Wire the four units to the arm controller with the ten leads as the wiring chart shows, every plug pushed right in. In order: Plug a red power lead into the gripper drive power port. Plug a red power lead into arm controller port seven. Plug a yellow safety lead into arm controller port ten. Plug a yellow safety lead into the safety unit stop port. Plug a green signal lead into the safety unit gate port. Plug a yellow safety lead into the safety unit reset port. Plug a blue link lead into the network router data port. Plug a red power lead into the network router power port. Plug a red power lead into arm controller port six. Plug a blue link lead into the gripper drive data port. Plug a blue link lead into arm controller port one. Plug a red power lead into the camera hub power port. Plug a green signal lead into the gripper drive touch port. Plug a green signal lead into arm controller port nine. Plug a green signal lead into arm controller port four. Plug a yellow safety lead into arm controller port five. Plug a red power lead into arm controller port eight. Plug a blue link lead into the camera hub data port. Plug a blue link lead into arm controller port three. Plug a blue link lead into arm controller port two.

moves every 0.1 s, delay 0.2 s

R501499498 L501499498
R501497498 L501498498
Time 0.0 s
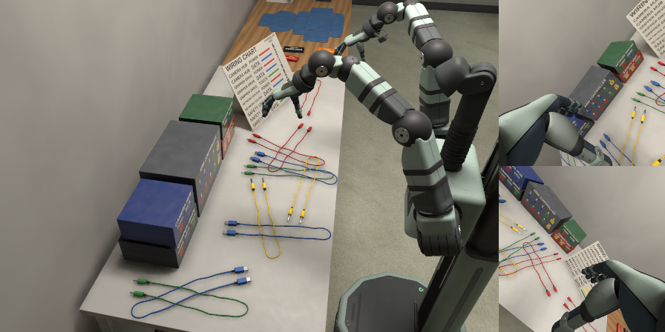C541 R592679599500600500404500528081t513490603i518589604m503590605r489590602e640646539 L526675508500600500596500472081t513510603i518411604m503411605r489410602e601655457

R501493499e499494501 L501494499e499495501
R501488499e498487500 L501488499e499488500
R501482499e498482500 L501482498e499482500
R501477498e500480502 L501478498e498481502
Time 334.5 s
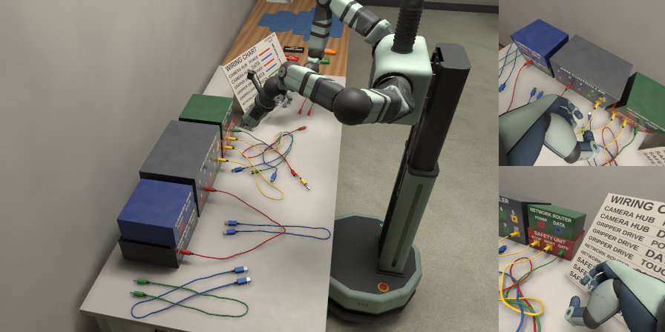C541 R532747627482582446405500532014t514521590i514558591m506536562r492534555e577644662 L501696537496558581560436548015t514480590i514442592m505464562r492466555e565643466

L503479465503515498500
L503482470503515498500
L502484476502514499500
L502488484501510499500
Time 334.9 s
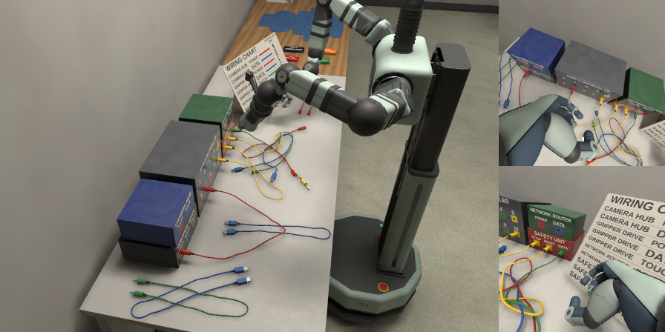C541 R532747627482582446405500532014t514521590i514558591m506536562r492534555e577644662 L503687521516554583568433531015t514480590i514442592m505464562r492466555e572646459

L502493492500507499500
L502496497500504500500
hold
hold
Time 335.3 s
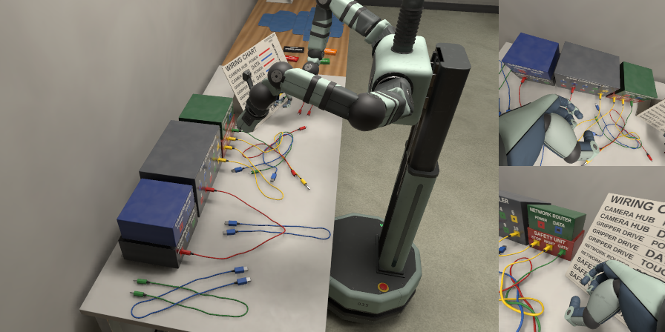C541 R532747627482582446405500532014t514521590i514558591m506536562r492534555e577644662 L503683514528553580570432520015t514480590i514442592m505464562r492466555e572644460

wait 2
R501500501 L501500502
R501500502 L502500502
L502499502
hold
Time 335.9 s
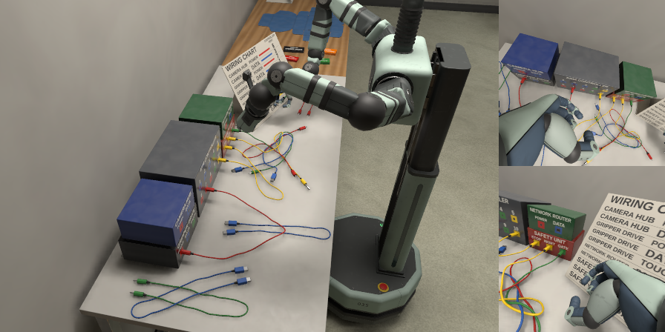C541 R532747627482582446405500532014t514521590i514558591m506536562r492534555e577644662 L503683514529553580570432520015t514480590i514442592m505464562r492466555e572643460

hold
hold
B499502500
B498509500
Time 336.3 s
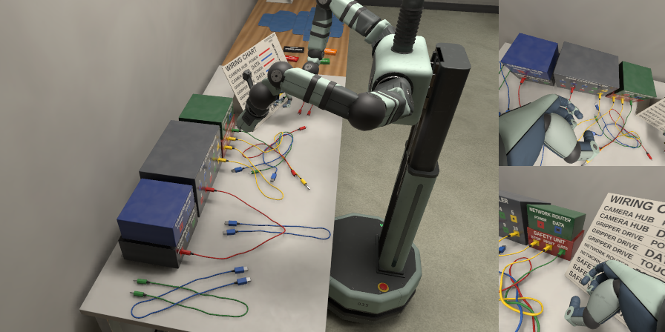C541 R532747628482582446405500532014t514521590i514558591m506536562r492534555e577644663 L503683514529553580570432520015t514480590i514442592m505464562r492466555e572643460

B496518500
B493527500
B491536500
B489544500
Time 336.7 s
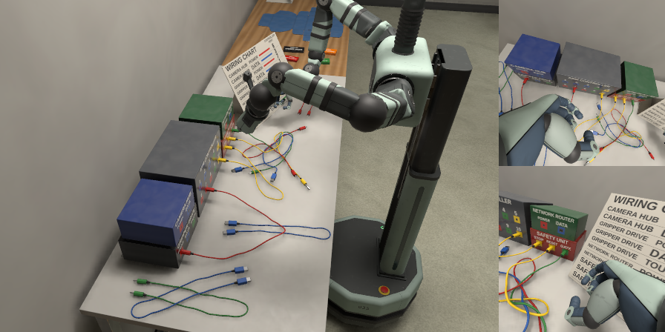C541 R532747623482582445405501532014t514521590i514558591m506536562r492534555e577644658 L504682510529553580570432520015t514480590i514442592m505464562r492466555e572643456

B488549500
B487554500
B486557500
B485558499
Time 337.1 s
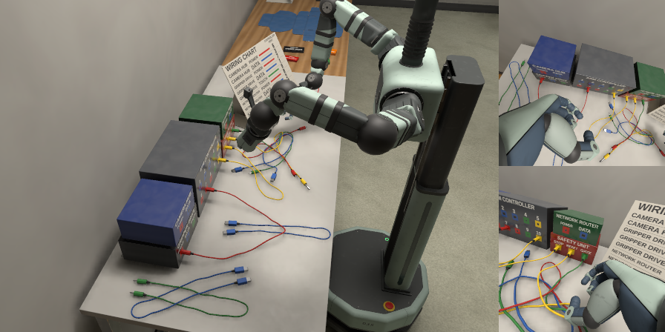C541 R533747601482582446405500532014t514521590i514558591m506536562r492534555e577644639 L504683488528553580570432520015t514480590i514442592m505464562r492466555e573644437

B485560500
B485558500
B486555500
B487551500
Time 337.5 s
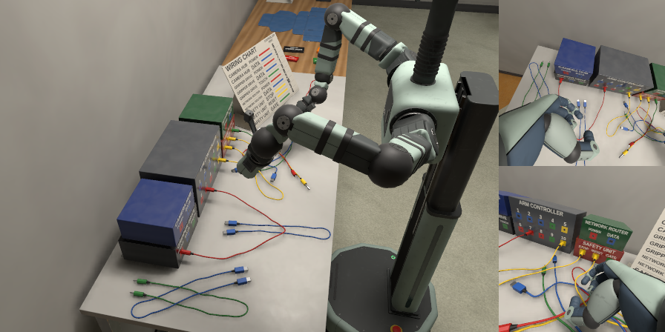C541 R534747574482582446405500532014t514521590i514558591m506536562r492534555e578644612 L505683461529553580570432520015t514480590i514442592m505464562r492466555e573643410

B489545500
B491538500
B493530500
R502500502 B495521500
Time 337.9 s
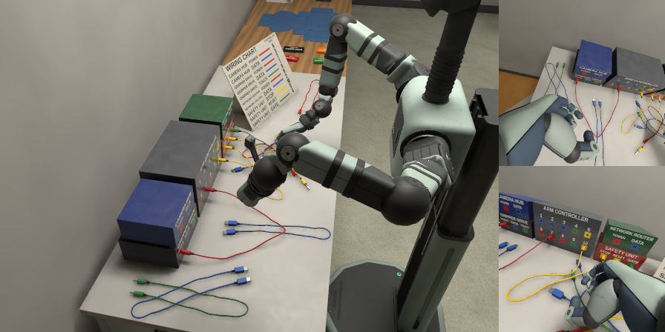C541 R534747549482582446405500532014t514521590i514558591m506536562r492534555e579645585 L506683436529552580570432519015t514480590i514442592m505464562r492466555e574643383

B497512500
hold
hold
hold
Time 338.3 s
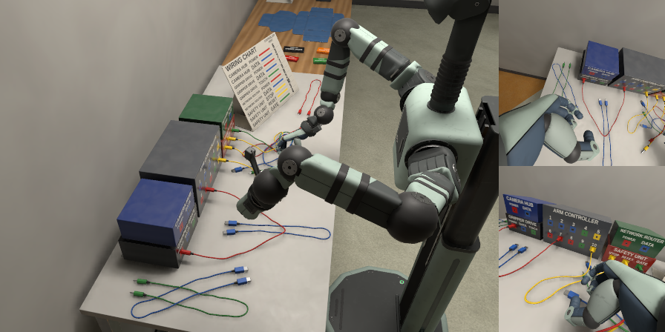C541 R535747543482582446405500532014t514521590i514558591m506536562r492534555e579645579 L506683430529552580570432519015t514480590i514442592m505464562r492466555e574643376

hold
hold
hold
hold
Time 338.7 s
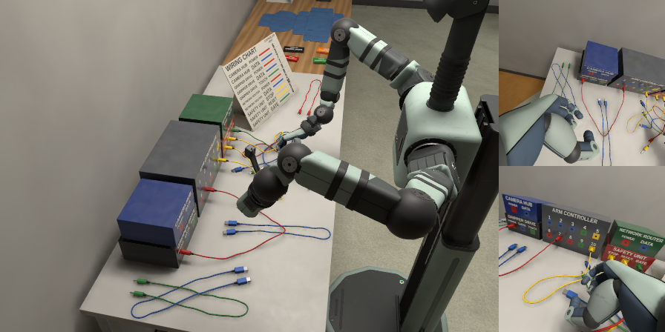C541 R535747544482582446405500532014t514521590i514558591m506536562r492534555e579644579 L506683431529553580570432520015t514480590i514442592m505464562r492466555e574643376

hold
hold
R501503502
R500506503
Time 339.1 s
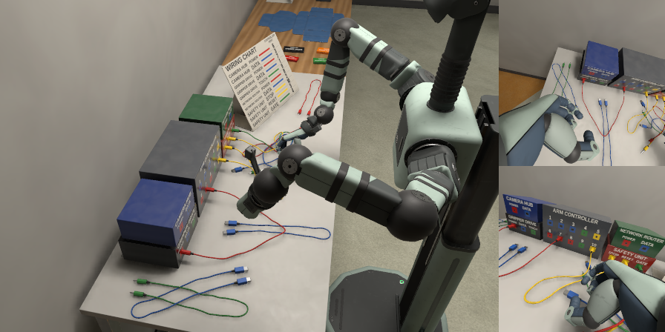C541 R535747544482582446405500532014t514521590i514558591m506536562r492534555e579644579 L506683430529553580570432520015t514480590i514442592m505464562r492466555e574643376

R500510504
R500512504
R500511503
R501508502
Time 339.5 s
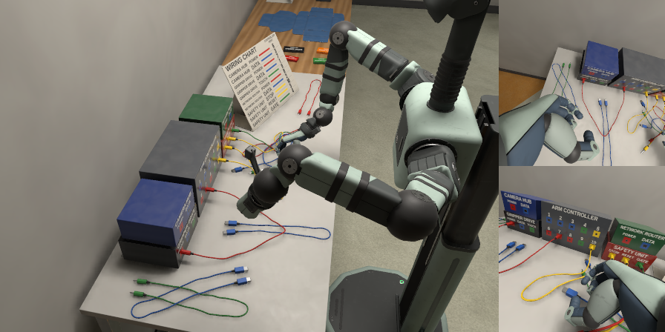C541 R534750545482582446405500532014t514521590i514558591m506536562r492534555e579647579 L506683430529553580570432520015t514480590i514442592m505464562r492466555e574643376

R501503501500500501500
hold
hold
R496505501501500499500t500501500i500498500
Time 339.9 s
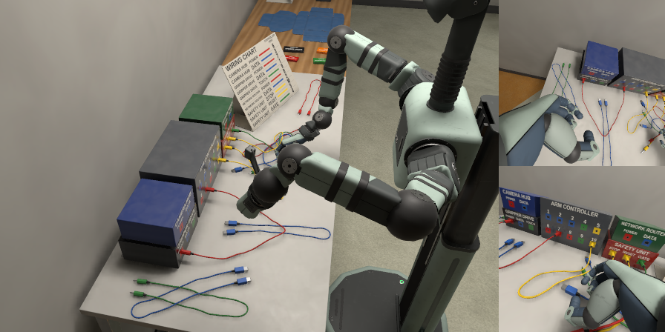C541 R534753545482582446405500532014t514521590i514558591m506536562r492534555e578651580 L506683430529553580570432520015t514480590i514442592m505464562r492466555e574643376

R490512503503500499500t500502500
R484518505504501499500t500501500i500499500
R482522505505501498500t500501500i500498500
R486523504504501499500i500500501
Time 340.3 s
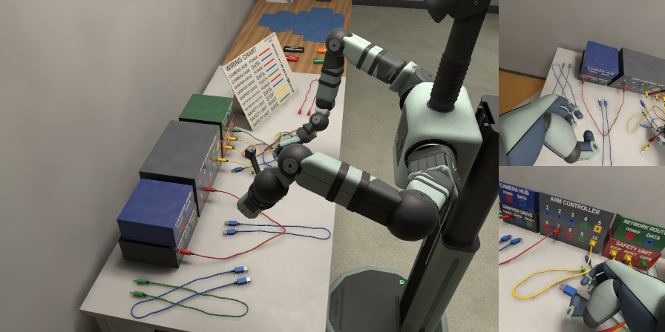C541 R531757546482584448405500532012t514522590i514557591m506536562r492534555e576653579 L506683430529553580570432520015t514480590i514442592m505464562r492466555e574643376

R493522503502501500500i500501500
R498519502501500500500i500501500
R500515501
R501509500
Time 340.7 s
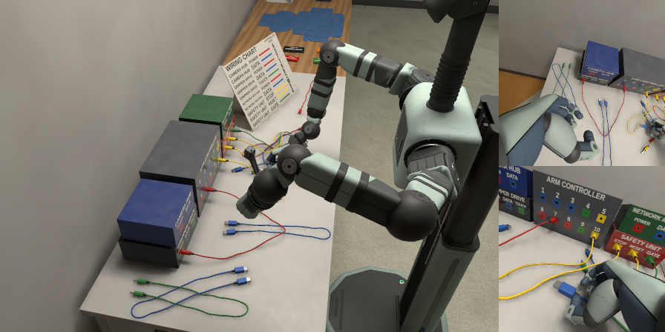C541 R525767548483586452406500533011t514522590i514557592m506536562r492534555e571660575 L506683430529553580570432520015t514480590i514442592m505464562r492466555e574643376

R501504500
R501502500
hold
hold
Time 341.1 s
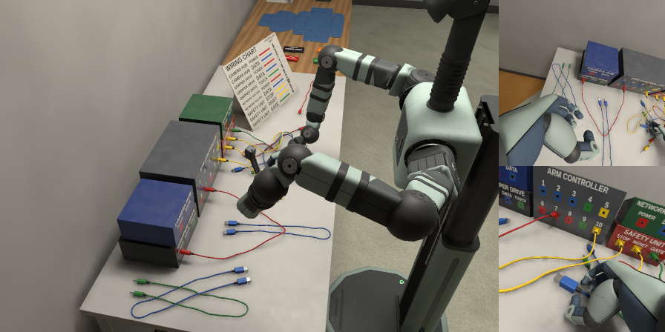C541 R525771548483586453405500533011t514522590i514557592m506536562r492534555e570665574 L506683430529553580570432520015t514480590i514442592m505464562r492466555e574643376

R501501500
R501502500
hold
hold
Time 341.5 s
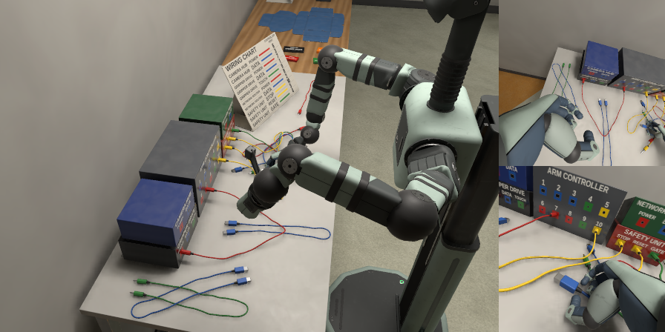C541 R525771548483587453406500533011t514522590i514557592m506536562r492534555e570665574 L506683430529553580570432520015t514480590i514442592m505464562r492466555e574643376

Rr500499500
R501500500t500502500i500498500
Rt500505500i500495500
hold
Ri500495500r500501500
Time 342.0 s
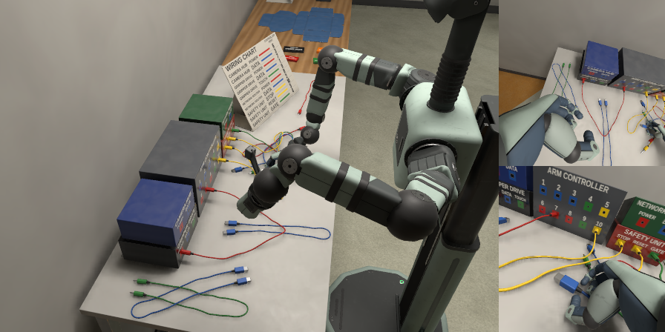C541 R525771548483587453406500533011t514523590i514557592m506536562r492533555e570665574 L506683430529553580570432520015t514480590i514442592m505464562r492466555e574643376

R502500501i500495500
Rt500501500i501495500
Rt500501500i501495500
Rt500502500i501495500
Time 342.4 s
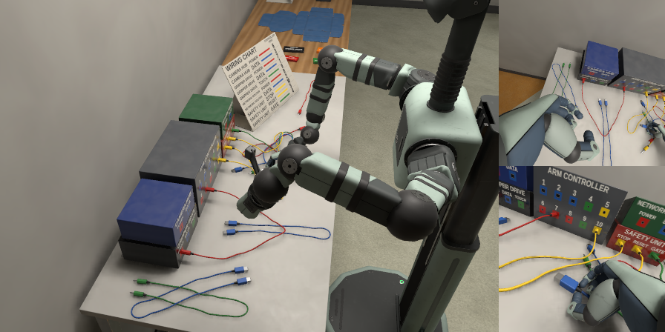C541 R525771548483587453405500533003t514527590i515551592m506536562r492534555e570665574 L506683430529553580570432520015t514480590i514442592m505464562r492466555e574643376

Rt500503500i500495499
Rt500504500i500500499
Rt500501499i500498499
Rt501505497i501494497m500500498r500500499
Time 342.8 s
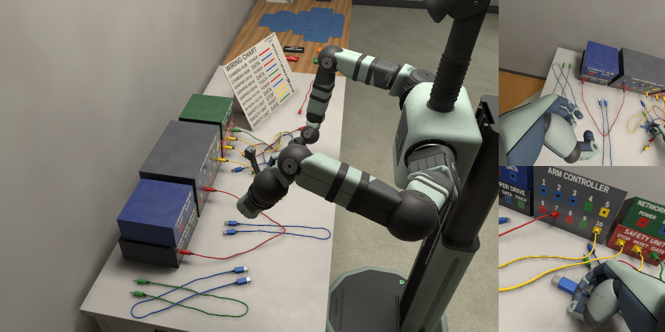C541 R525772548484587453405500533000t514529591i516545592m506536562r492534555e570665574 L506683430529553580570432520015t514480590i514442592m505464562r492466555e574643376

Rt501508496i502490495m500500497r500500497
Rt501509495i502490494
Rt501510495m500500497
R501499500i502490494r500500498
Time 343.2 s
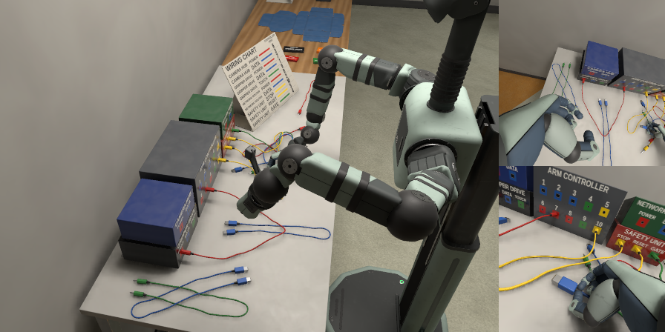C541 R525771548483587453405500533000t514530590i516544592m506536560r491534554e570665574 L506683430529553580570432520015t514480590i514442592m505464562r492466555e574643376

R501496500m500500497r500500498
R501492500r500500498
R501489500
R501484501m500500497r500500498
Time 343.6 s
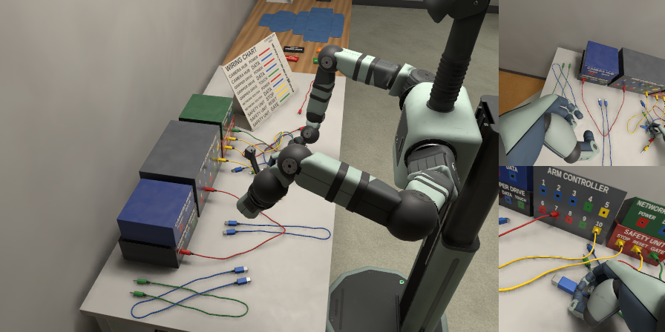C541 R525771548484587453405500533000t514530591i516544592m506536557r491534551e570665574 L506683430529553580570432520015t514480590i514442592m505464562r492466555e574643376

R501481501
R501484501
R501489500m500501499r500501498
R501494500
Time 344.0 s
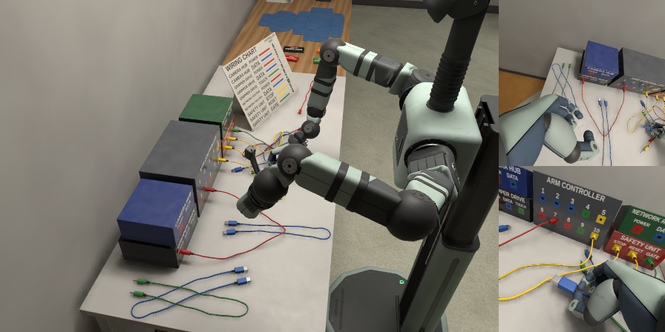C541 R525765548483586453406500533000t514530591i516544592m506536554r491534549e571659575 L506683430529553580570432520015t514480590i514442592m505464562r492466555e574643376

hold
hold
R500497504500503500500r500501499
R498494507499506501500
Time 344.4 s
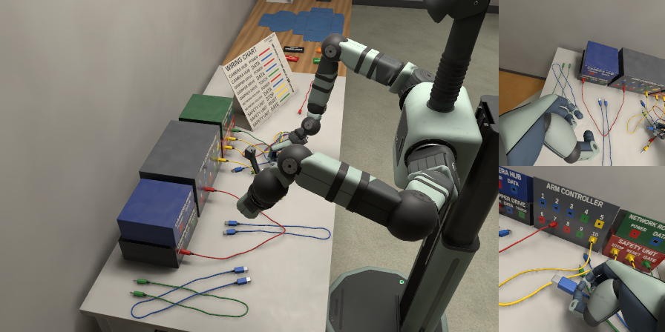C541 R525762548483586452406500533000t514530591i516544592m506537553r491535547e572656575 L506683430529553580570432520015t514480590i514442592m505464562r492466555e574643376

R496490512498510502500
R495488517497513502500
R494486519497516502500
R493485519497517502500
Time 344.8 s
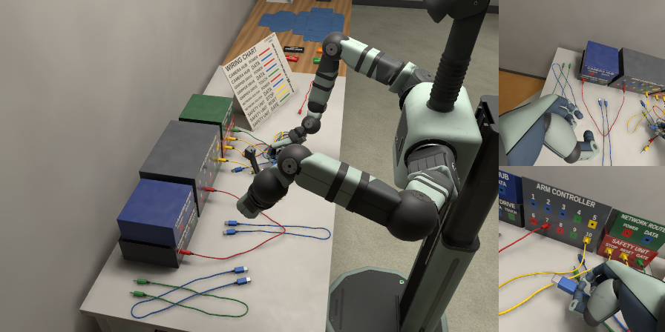C541 R524759551478586453409499541000t514530591i516544592m506537553r491536547e573654576 L506683430529553580570432520015t514480590i514442592m505464562r492466555e574643376

R493485520497517502500
R493486520497517502500
R494488519498517502500
R495489520499517501500
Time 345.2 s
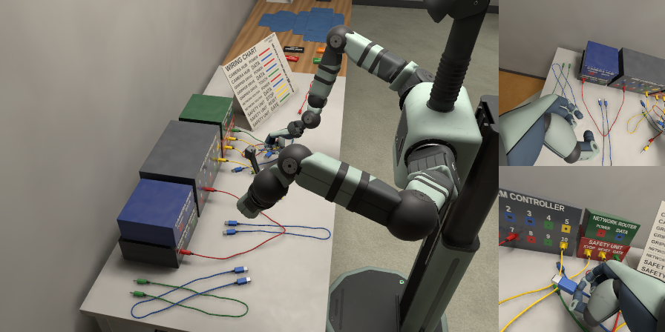C541 R519752561463582457424500565000t514530591i516544592m506537553r491536547e577648578 L506683430529553580570432520015t514480590i514442592m505464562r492466555e574643376

R495491520499517501500
R496493520500517501500
R496494520500517501500
R496493520500517500500
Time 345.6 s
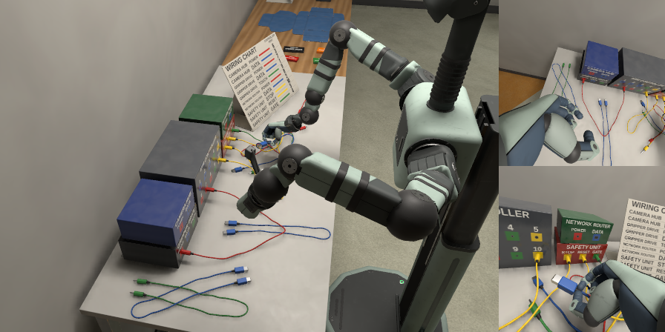C541 R516748568452581465441500581000t514530591i516544592m506537553r491536547e578646578 L506683430529553580570432520015t514480590i514442592m505464562r492466555e574643376

R496494520500518500500
R496494519500518501500
R496494520500517501500
R495494520500517500500
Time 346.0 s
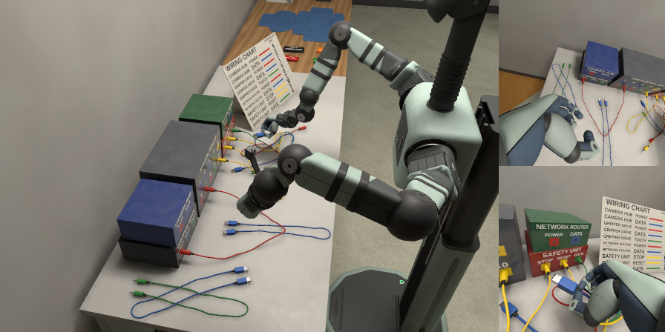C541 R514746578444580479465500594000t514530591i516544592m506537553r491536547e577647577 L506683430529553580570432520015t514480590i514442592m505464562r492466555e574643376

R492495521500518500500
R490495521500518500500
R488496521500517500500
R486496521500516500500
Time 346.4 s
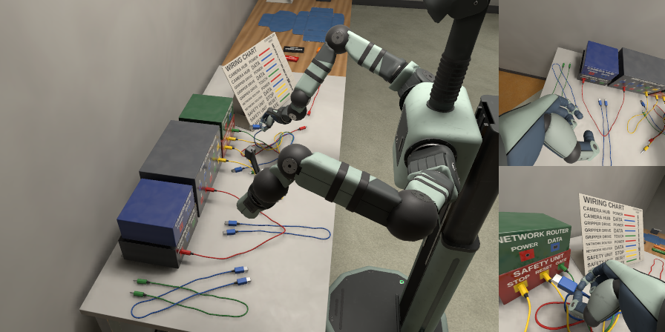C541 R510743589440580497495500600000t514530591i516544592m506537553r491536547e573650574 L506683430529553580570432520015t514480590i514442592m505464562r492466555e574643376

R485497519500514500500
R485499516500511500500
R484501510500506500500
R485502506
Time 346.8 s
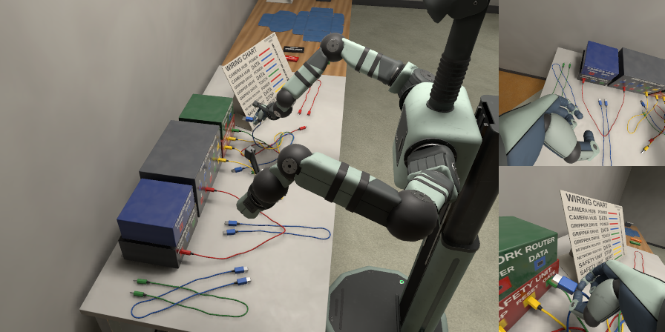C541 R504742597441580509516500599000t514530591i516544592m506537553r491536547e570654570 L506683430529553580570432520015t514480590i514442592m505464562r492466555e574643376

R489502504
R494501502
R497500501
R500499501
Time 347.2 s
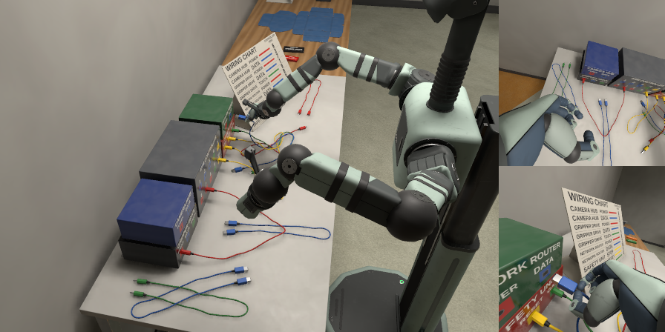C541 R497743600441580512521500598000t514530591i516544592m506537553r491536547e567660567 L506683430529553580570432520015t514480590i514442592m505464562r492466555e574644376

hold
hold
R501500502498501499500
R500500503495502497500
R500501503492502495500
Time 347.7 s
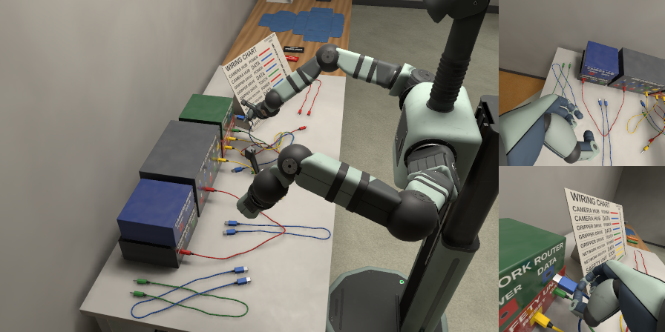C541 R496743600441580512521500598000t514530591i516544592m506537553r491536547e567660566 L506683430529553580570432520015t514480590i514442592m505464562r492466555e574644376

R500501504491502494500
R500501504492502494500
R500501503494502495500
R501500501496501497500
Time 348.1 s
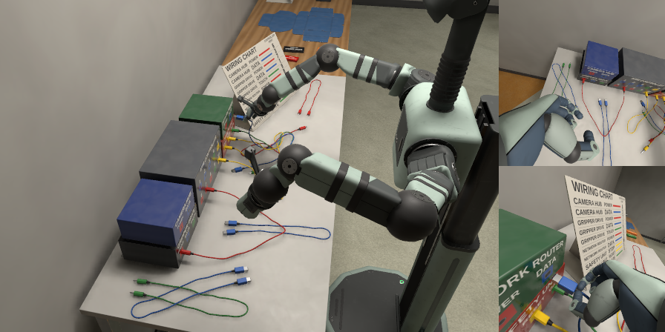C541 R495744601448586504525510596000t514530591i516544592m506537553r491536547e567662567 L506683430529553580570432520015t514480590i514442592m505464562r492466555e574644376

hold
hold
hold
R501499501
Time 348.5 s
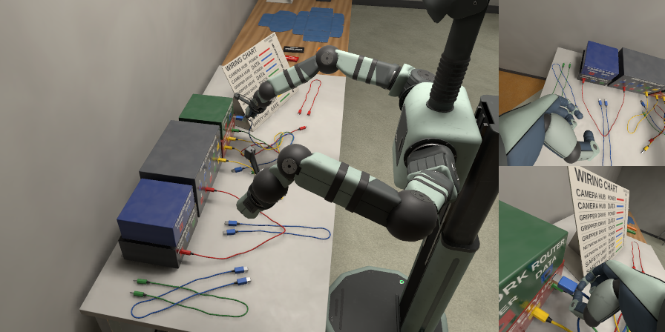C541 R495744601452588501526514596000t514530591i516544592m506537553r491536547e567662567 L506683430529553580570432520015t514480590i514442592m505464562r492466555e574644376

hold
R499499501501500500500
R496498502502500499500
R495498502
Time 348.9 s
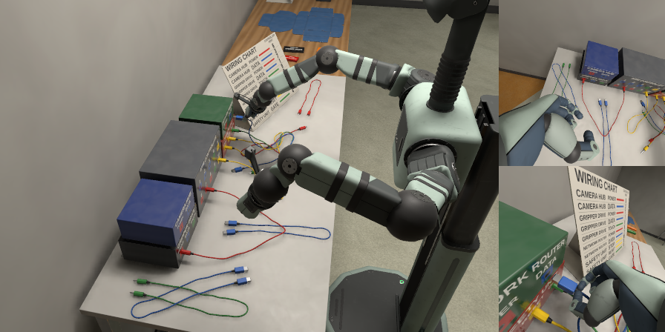C541 R495744601452588501526513596000t514530591i516544592m506537553r491536547e567662567 L506683430529553580570432520015t514480590i514442592m505464562r492466555e574644376

R495499501
R496499502
R497499501
R499499501
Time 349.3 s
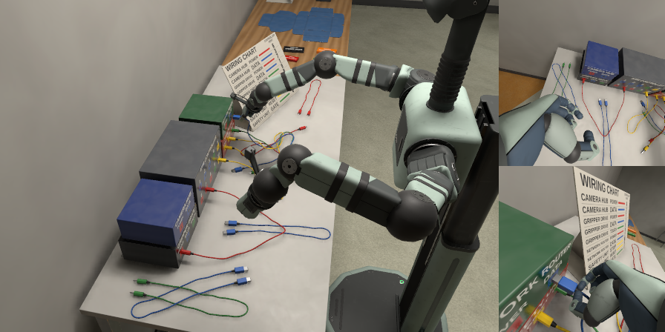C541 R492743602453588502526511596000t514530591i516544592m506537553r491536547e565665564 L506683430529553580570432520015t514480590i514442592m505464562r492466555e574644376

hold
hold
R500499500501500503500t503516491i503485489r500500501
R500498500501500505500t504521486i505480484
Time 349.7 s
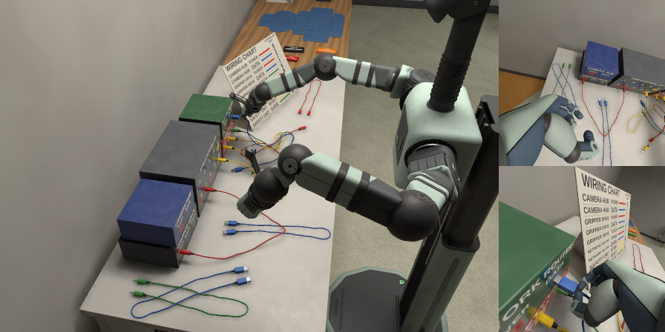C541 R492743602453588502526511596000t514530591i516544592m506537553r491536547e565666563 L506683430529553580570432520015t514480590i514442592m505464562r492466555e574643376

R498497501501501505500t504522485i505480483
R496497501501501504500
R494497501
R493498500i505479482r500500499
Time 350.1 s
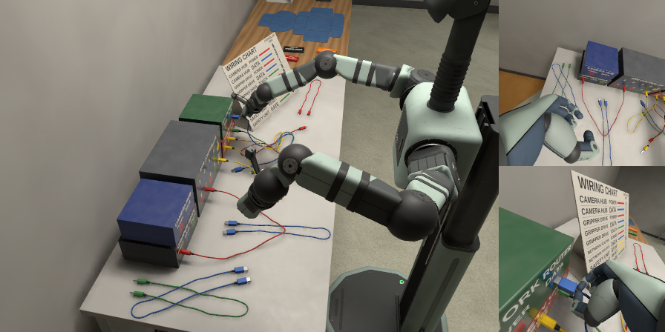C541 R491743602448585504526511596000t513530591i516544592m506537553r491536547e565665564 L506683430529553580571432520015t514480590i514442592m505464562r492466555e574643376

R491497500
R490496500
R488497500
R490497500
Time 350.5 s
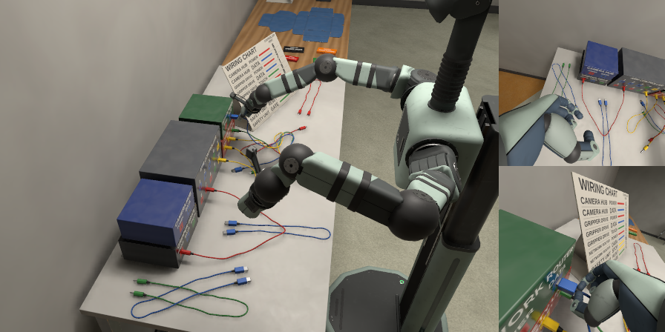C541 R489743603448585505527511596000t513531591i516544592m506537553r491536547e564668562 L506682430529553580571432520015t514480590i514442592m505464562r492466555e574643376

hold
hold
hold
R496498501
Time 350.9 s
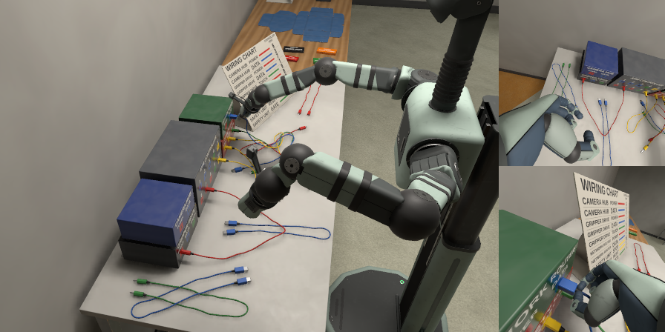C541 R489743603448585505527511596000t513531591i516544592m506537553r491536547e564670561 L507682430529553580571432520015t514480590i514442592m505464562r492466555e574643377

R501499502
R502499501t504515490i504486489m500500502r500499502
Rt502503497i500501496m500500504r500499504
Rt501492500i499513499m499500506r500497506
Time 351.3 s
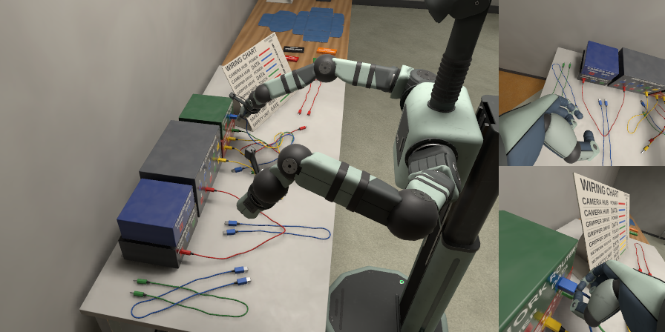C541 R489743603447585505527511596000t513531591i516544592m506537553r491536547e564668562 L506683430529553580570432520015t514480590i514442592m505464562r492466555e574643377

Rt501489501i498514500r500498506
R502499501t501488502i498512501m500500502r500500505
Rt501491501i499504501m500499504
Rt500498499
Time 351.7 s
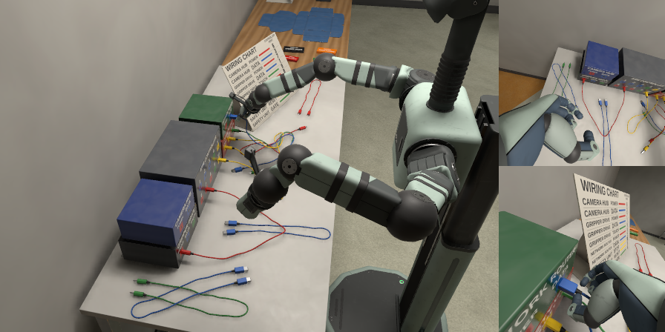C541 R489743603447585505526511596011t514523591i514556591m505537559r491533553e564667563 L506683430529553580570432520015t514480590i514442592m505464562r492466555e574643376

R502499500t500501499
R505495500
R509490500t500501500
R515483499
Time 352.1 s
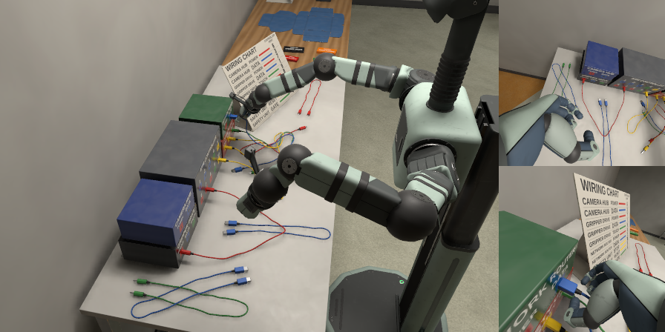C541 R489743603447585504526511596015t514519590i514558592m505536562r491534555e565667563 L506683430529553580570432520015t514480590i514442592m505464562r492466555e574644376

R519478498500499500500
R519479497500497500500
R518482496500494500500
R514488496501490500500
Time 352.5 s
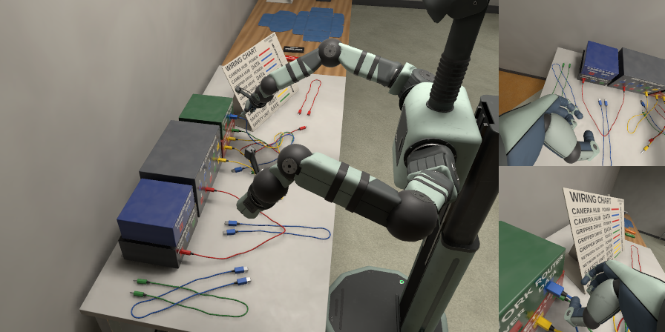C541 R495735602447585504525511596014t514520590i514558592m505536563r491534555e568657568 L506683430529553580570432520015t514480590i514442592m505464562r492466555e574644376

R511494495501486500500
R510497494501483501500
R511498493501483501500
R512498492500483500500
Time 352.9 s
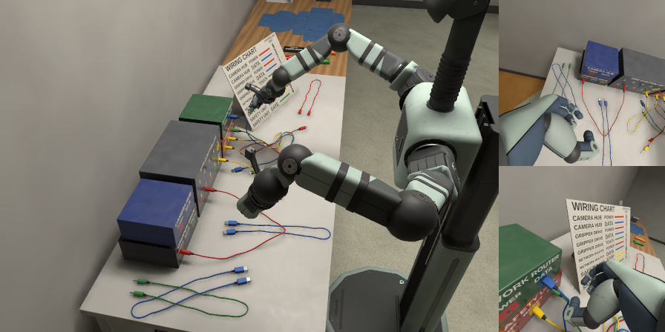C541 R501731599447584496508510599014t514520590i514558592m505536563r491534555e575647575 L506683430529553580570432520015t514480590i514442592m505464562r492466555e574644376

R514497491500482500500
R515497489501482501500
R515498489501483501500
R516499488501483501500
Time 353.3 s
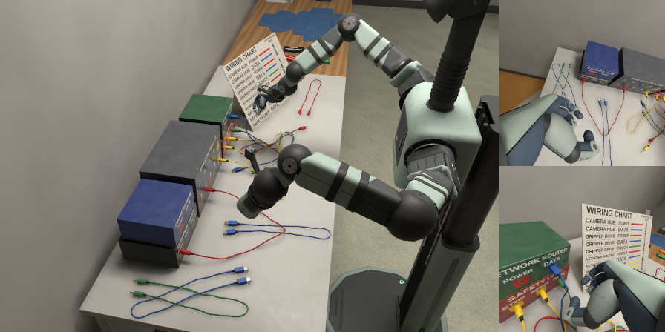C541 R506730594449584482481509598014t514520590i514558592m505536563r491534555e584642582 L506683430529553580570432520015t514480590i514442592m505464562r492466555e574643376

R517499487501482501500
R518500486500482500500
R519500486500483500500
R519500486500483501500
